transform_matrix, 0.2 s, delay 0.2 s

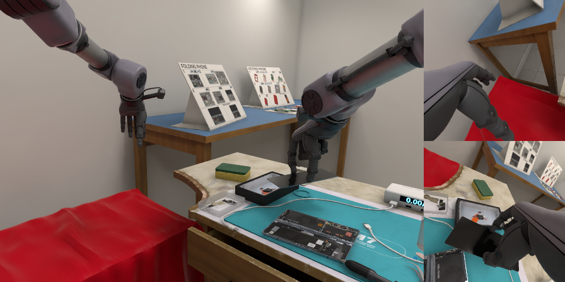R 266 -439 854, 0 0 -100, 100 -2 0, 27, tips 14 18 124, 23 76 126, 5 45 64, -12 42 56, -28 39 51. L 618 -70 864, 0 0 -100, -100 0 0, 96, tips 15 12 123, 26 -105 124, 5 -106 125, -16 -106 122, -40 -102 103. Base. Camera -324 -94 1077, 95 -21 -23, -21 -98 2
right matrix: 0.015 1.000 -0.003 0.266 1.000 -0.015 0.001 -0.439 0.001 -0.003 -1.000 0.854; gripper: 0.027; thumb: 0.014 0.018 0.124; index: 0.023 0.076 0.126; middle: 0.005 0.045 0.064; ring: -0.012 0.042 0.056; little: -0.028 0.039 0.051
left matrix: 0.000 -1.000 0.000 0.618 -1.000 0.000 0.000 -0.070 0.000 0.000 -1.000 0.864; gripper: 0.096; thumb: 0.015 0.012 0.123; index: 0.026 -0.105 0.124; middle: 0.005 -0.106 0.125; ring: -0.016 -0.106 0.122; little: -0.040 -0.102 0.103
base: 0.000 0.000 0.000

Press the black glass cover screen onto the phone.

right matrix: 0.307 0.952 0.003 0.247 0.952 -0.307 0.004 -0.433 0.004 0.001 -1.000 0.835; gripper: 0.012; thumb: 0.015 0.027 0.123; index: 0.022 0.067 0.124; little: -0.027 0.039 0.051
